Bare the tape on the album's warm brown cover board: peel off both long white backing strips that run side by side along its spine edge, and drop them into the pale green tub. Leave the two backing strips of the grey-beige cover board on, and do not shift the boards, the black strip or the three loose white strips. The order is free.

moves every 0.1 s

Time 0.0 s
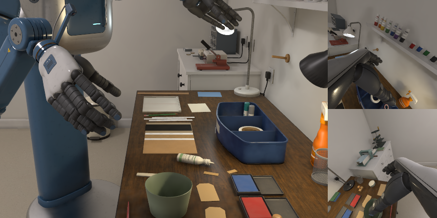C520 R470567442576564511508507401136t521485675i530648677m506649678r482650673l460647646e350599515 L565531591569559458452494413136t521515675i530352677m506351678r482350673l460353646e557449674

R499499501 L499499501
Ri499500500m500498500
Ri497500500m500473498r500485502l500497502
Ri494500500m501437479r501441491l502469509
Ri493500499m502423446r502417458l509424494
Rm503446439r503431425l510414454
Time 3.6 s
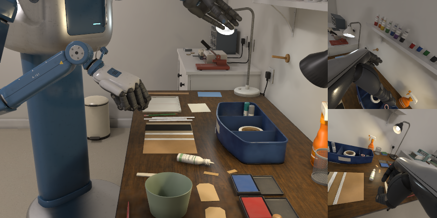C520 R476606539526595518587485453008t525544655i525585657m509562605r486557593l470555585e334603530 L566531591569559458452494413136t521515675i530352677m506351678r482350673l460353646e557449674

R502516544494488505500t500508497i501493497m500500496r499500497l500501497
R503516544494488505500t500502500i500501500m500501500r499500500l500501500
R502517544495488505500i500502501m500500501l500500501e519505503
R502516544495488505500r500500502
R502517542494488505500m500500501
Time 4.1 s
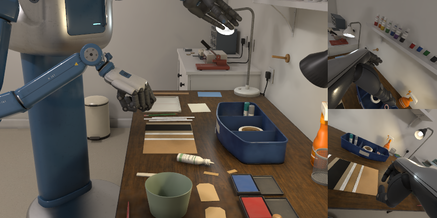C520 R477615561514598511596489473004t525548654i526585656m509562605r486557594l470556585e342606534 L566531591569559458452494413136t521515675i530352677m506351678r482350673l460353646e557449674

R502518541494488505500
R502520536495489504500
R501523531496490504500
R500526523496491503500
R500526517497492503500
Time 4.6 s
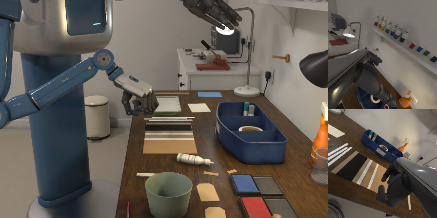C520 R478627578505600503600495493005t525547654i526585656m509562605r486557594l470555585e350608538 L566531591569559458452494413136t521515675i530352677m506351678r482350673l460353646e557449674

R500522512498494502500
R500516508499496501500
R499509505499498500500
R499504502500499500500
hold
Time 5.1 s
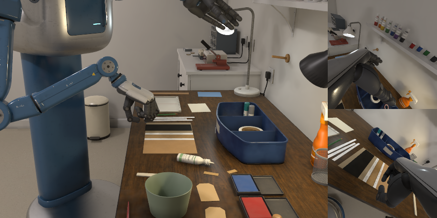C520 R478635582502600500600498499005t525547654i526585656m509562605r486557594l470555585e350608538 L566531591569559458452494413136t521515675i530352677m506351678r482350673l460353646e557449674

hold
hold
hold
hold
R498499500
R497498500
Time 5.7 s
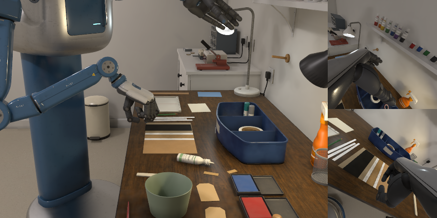C520 R478635582502600500600498499005t525547654i526585656m509562605r486557594l470555585e350608538 L566531591569559458451494413136t521515675i530352677m506351678r482350673l460353646e557449674

hold
hold
hold
R502506498
R505514496
R507523494
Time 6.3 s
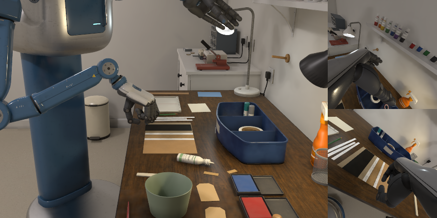C520 R479637581502600500600498499005t525547654i526585656m509562605r486557594l470555585e350608538 L566531591569559458451494413136t521515675i530352677m506351678r482350673l460353646e557449674

R508526492500499500500
R508528491
R508526492
R506521495e501499496
R503515497
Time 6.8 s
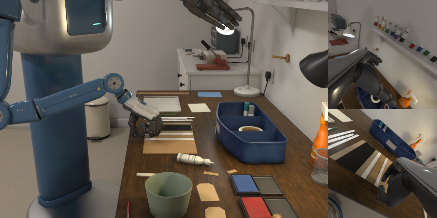C520 R484650577501600500600499500005t525547654i526585656m509562605r486557594l470555585e351608536 L566531591569559458451494413136t521515675i530352677m506351678r482350673l460353646e557449674

R500511499
R499509500
hold
Ri499501501
Rt500500501
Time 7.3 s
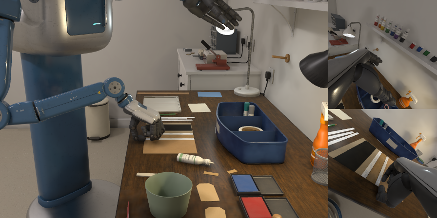C520 R484653577502600501600498500004t524548654i526584655m509562605r486557594l470555585e350608536 L566531591569559458451494413136t521515675i530352677m506351678r482350673l460353646e557449674

Ri499502502
hold
R498501500
R498497501i499503502
R498496502t500500501i499503502
R497497504
R497500504i500499500
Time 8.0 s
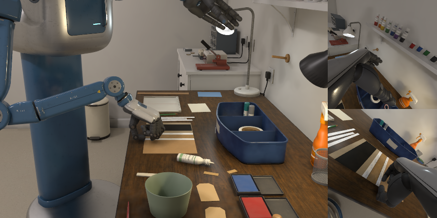C520 R484653578502600500600498500005t524548655i525587658m509562605r486557594l470555585e350608537 L566531591569559458451494413136t521515675i530352677m506351678r482350673l460353646e557449674

R498503502i500499499
R500504500i500499499
R501503500i500499500
R502502500
R502502500
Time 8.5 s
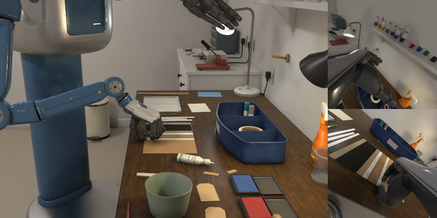C520 R484653578502600500600498500003t524548654i525584656m509562605r486557594l470555585e351608537 L566531591569559458451494413136t521515675i530352677m506351678r482350673l460353646e557449674

R501500500
R499497501
R498496502500500499500
R496497503500500496500i500501501
R495500502500500495500i500501500
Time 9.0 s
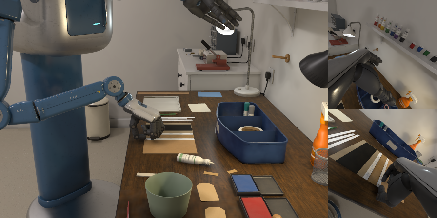C520 R484652579505600500600495500004t524548655i525585657m509562605r486557594l470555585e350608538 L566531591569559458451494413136t521515675i530352677m506351678r482350673l460353646e557449674

R496504502
R498504500
hold
Rt500499500
R499502500i500499500
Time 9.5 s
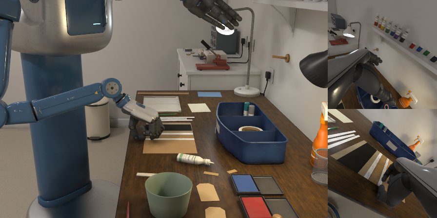C520 R484653580507600500600493500004t524548654i525585656m509562605r486557594l470555585e347608538 L566531591569559458451494413136t521515675i530352677m506351678r482350673l460353646e557449674

hold
Rt500500501
Rt500504501i500496501
hold
Ri500495500
Rt500503500i500495500
Ri500495500
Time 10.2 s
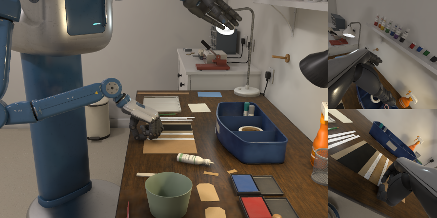C520 R484653580507600501600493500000t524553654i526580656m509562605r486557594l470555585e347608538 L566531591569559458451494413136t521515675i530352677m506351678r482350673l460353646e557449674

Rt500502501i500495501
Rt500503501i500496501
Ri500496500
Rt500504500i501495500
Rt500504500
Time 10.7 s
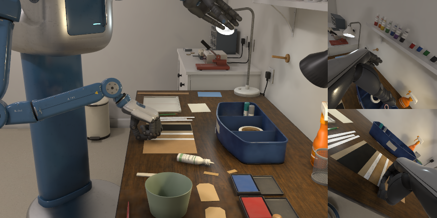C520 R484653580507600501600493500000t524557655i527575657m509562605r486557594l470555585e347608538 L566531591569559458451494413136t521515675i530352677m506351678r482350673l460353646e557449674

Rt500504500i500500501
R498503500t500503498i500497498l500500499
Rt501509495i501490495m500500497r500500497l500500497
Rt502515491i503484491m500499495r500500496l501500496
Rt503517490i504483490r500500496l501501496
Rm500500495r500500496l501501496
Rm500500495r500500496l501501496
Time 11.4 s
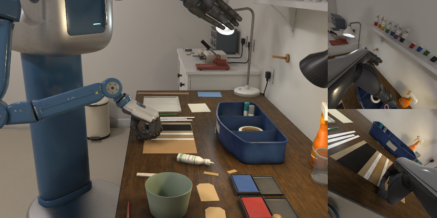C520 R484653580507600501600493500000t524558654i527574656m509561600r486557589l470556580e348608538 L566531591569559458451494413136t521515675i530352677m506351678r482350673l460353646e557449674

R498502500r500501496
R499502500m500500496r500501496l500501497
Rm500500496r500501496l500501497
Rm500500496r500501496l500501497
R499502500m500501496r500501497l500501497
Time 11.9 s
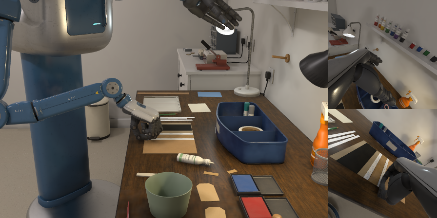C520 R485653580507600501600493500000t524557654i527574656m510561593r486558583l469558575e348608538 L566531591569559458451494413136t521515675i530352677m506351678r482350673l460353646e557449674

Rr499501497
Rm500502498r499502498l500501498
R499502499m500502498
R500502499r500502499
hold
hold
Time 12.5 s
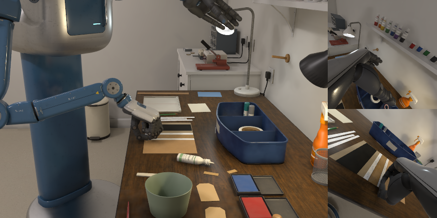C520 R485653580507600501600493500000t524557654i527574656m510564589r486561579l469559572e348608538 L566531591569559458451494413136t521515675i530352677m506351678r482350673l460353646e557449674

R499500500
R499497500
R503494500
R507489500
R514483500
R519478500
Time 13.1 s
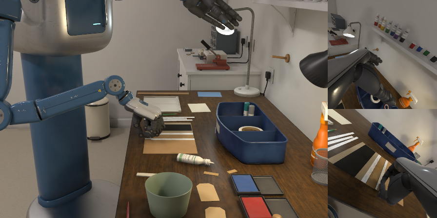C520 R488649580506600501600494500000t524557654i527574656m510564589r486561579l469559572e352609539 L566531591569559458452494413136t521515675i530352677m506351678r482350673l460353646e557449674

R520477500
R517481501
R509488500
hold
hold
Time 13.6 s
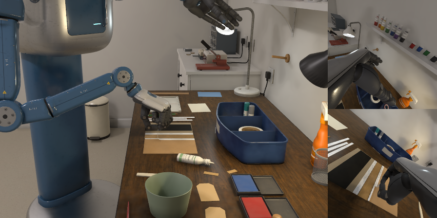C520 R495642580506600500600494500000t524557654i527574656m510564589r486561579l469559572e361609539 L566531591569559458451494413136t521515675i530352677m506351678r482350673l460353646e557449674

hold
hold
R506493500500500497500
R513485500499500494500e507499498
R521476500499501490500e509499498
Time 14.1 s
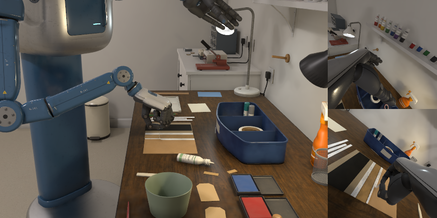C520 R498640579510600500600490500000t524557654i527574656m510564589r486561579l469559572e362609539 L566531591569559458451494413136t521515675i530352677m506351678r482350673l460353646e557449674

R525471500500501487500e508500500
R527467501500500485500
R528466501500500484500
R529466501500500484500
R529468500501500485500
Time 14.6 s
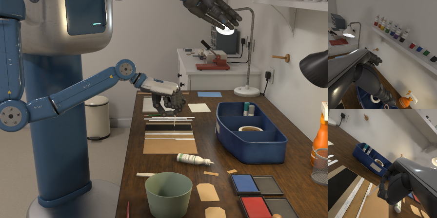C520 R513624580533594499594467500000t524557654i527574656m510564589r486561579l469559572e366609540 L566531591569559458451494413136t521515675i530352677m506351678r482350673l460353646e557449674

R530467500500500484500
R530467500500500484500
R529467500500500484500
R528468498501500484500
R521473489500502485500
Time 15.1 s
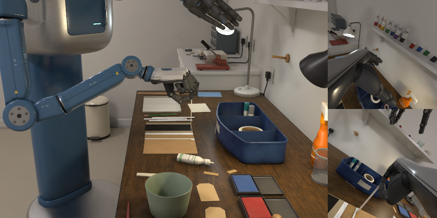C520 R530607579556583500583444500000t524557655i527574656m510564589r486561579l469559572e372610543 L566531591569559458452494413136t521515675i530352677m506351678r482350673l460353646e557448674

R512479476499504487500
R498489462499506490500
R488497451499508493500e475501497
R482504446499510495500e471501498
R482504445499510495500e473501502
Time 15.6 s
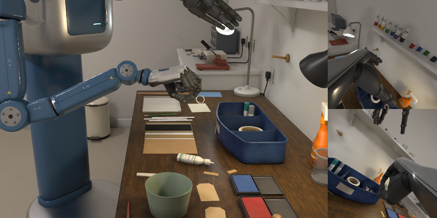C520 R531602560567573492573432493000t524557655i527574656m510564589r486561579l469559572e364610543 L566531591569559458451494413136t521515675i530352677m506351678r482350673l460353646e557448674

R483505446499510496500e475501506
R483504446498510496500e478501508
R483504447498510496500e480501510
R482504446498510496500e482501511
R482503445498511496500e485501513
